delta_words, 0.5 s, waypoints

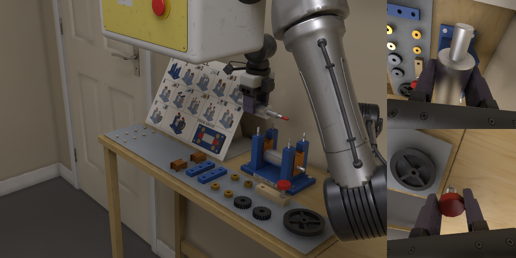R 348 530 872, 0 100 1, 95 0 -32, 34. L 184 463 1226, -1 100 0, 75 1 66, 42. Base. Camera 668, 0 40 92, 100 -1 0

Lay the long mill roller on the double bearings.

R right 1 up 1 tipaway 0 close 34 L right 65 down 33 near 46 tipaway 0 close 10 B500500500
